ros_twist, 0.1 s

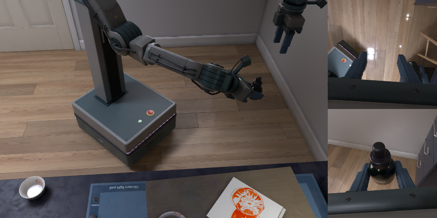R 800 -60 135, 38 75 -54, 89 -45 1, 44. L 790 85 242, 0 -2 -100, 69 -73 1, 56. Camera 1050 -802 793, -46 52 -72, 75 66 -1

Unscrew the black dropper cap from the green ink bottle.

right_twist: {linear: {x: -0.015, y: 0.146, z: 0.028}, angular: {x: 0.01, y: 0.01, z: 0.60}}
right_gripper: {position: 0.034}
left_twist: {linear: {x: 0.007, y: -0.082, z: -0.014}, angular: {x: 0.00, y: -0.02, z: -1.28}}
left_gripper: {position: 0.051}
